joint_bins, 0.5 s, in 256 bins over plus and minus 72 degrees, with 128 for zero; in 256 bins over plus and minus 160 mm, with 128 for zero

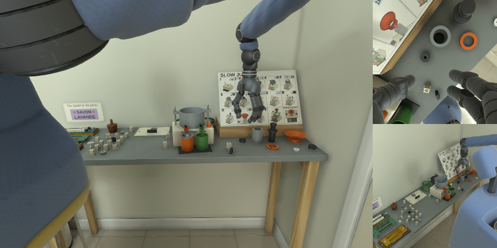R joints 117 52 -131 92 -70 16 -101, 792 -503 147, -1 1 -100, -67 -74 0, 55, tips 0 -45 177, 15 33 178, -15 33 178. Torso joints 726. Base. Camera -116 -451 426, 91 24 -33, 24 -97 -4

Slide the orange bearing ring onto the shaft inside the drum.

118 137 131 114 129 124 76 55 128 135 128 128 125 128 128 125 128 128 128 128 128
